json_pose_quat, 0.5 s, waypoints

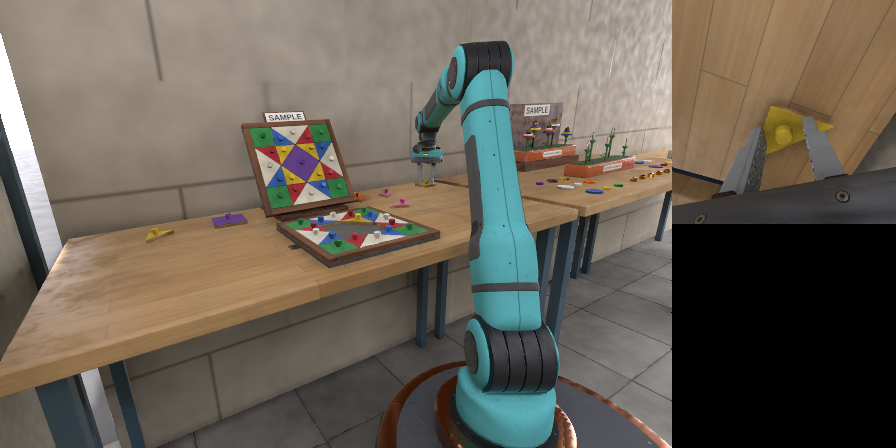R 669 -545 23, 0 0 -100, 91 41 0, 36. Camera -183 603 286, 75 -60 -29, -63 -77 -4
{"arm": {"position": [0.669, -0.545, 0.023], "rotation": [0.000, -0.545, -0.839, 0.000], "gripper": 0.036}}

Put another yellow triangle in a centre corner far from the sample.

{"arm": {"position": [0.669, -0.544, 0.031], "rotation": [0.001, -0.541, -0.841, 0.000], "gripper": 0.012}}
